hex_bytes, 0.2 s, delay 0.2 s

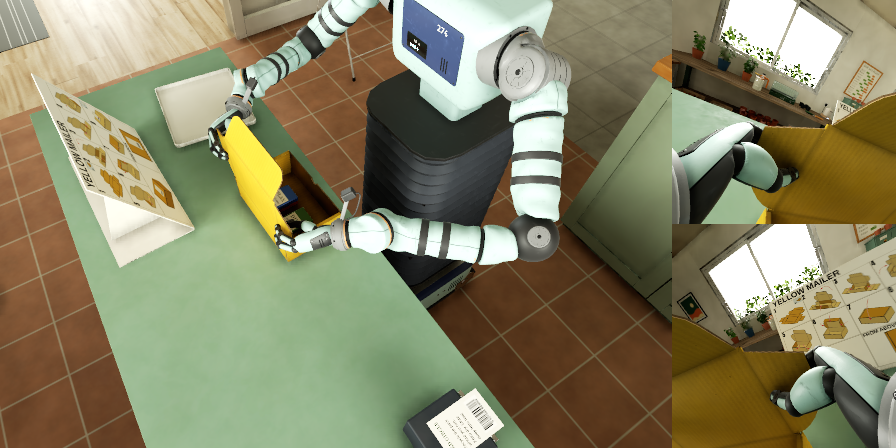R -259 801 747, 31 32 -90, -95 2 -32, 0, tips 13 34 103, 17 45 105, 3 47 104. L -118 800 539, -71 31 63, 66 -2 75, 3, tips 13 -33 104, 18 -48 104, 3 -49 105. Base. Camera 1775, -1 83 56, 100 1 0

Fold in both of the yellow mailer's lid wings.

8017F97FF69980587AFFF7FE7EB80780080080080080080080A80F80096D81279CFF77FF7DB7F580081C7FA800812803800800800
